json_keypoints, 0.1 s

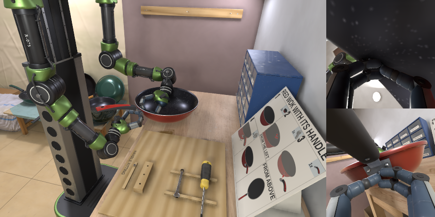R 315 34 928, 57 75 34, 82 -52 -24, 0, tips 0 -8 130, 12 8 130, -12 2 128. L 322 34 943, -53 -78 -33, 71 -21 -67, 0, tips 0 7 129, 12 -8 131, -12 -2 129. Base. Camera 699 -742 1439, -29 82 -49, 94 34 2
{"right": {"points": [246.1, -55.8, 887.3, 306.6, 38.8, 930.7, 323.0, 28.5, 925.8], "thumb": [0.0, -8.0, 129.8], "index": [11.5, 7.6, 130.4], "middle": [-11.5, 1.6, 128.3]}, "left": {"points": [385.9, 127.5, 982.1, 329.1, 31.7, 936.3, 314.8, 35.8, 949.7], "thumb": [0.0, 7.4, 129.2], "index": [11.5, -8.3, 131.1], "middle": [-11.5, -2.2, 128.7]}, "base": [0.0, 0.0, 0.000]}

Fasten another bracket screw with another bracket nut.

{"right": {"points": [246.3, -55.9, 887.6, 306.9, 38.7, 931.0, 323.2, 28.4, 926.1], "thumb": [0.0, -1.0, 125.1], "index": [11.5, -2.2, 124.5], "middle": [-11.5, 0.9, 127.1]}, "left": {"points": [387.4, 126.6, 979.3, 327.9, 29.6, 939.7, 311.6, 38.8, 946.8], "thumb": [0.0, 0.3, 124.7], "index": [11.5, -1.3, 127.5], "middle": [-11.5, -0.4, 127.6]}, "base": [-0.1, 0.0, 0.000]}
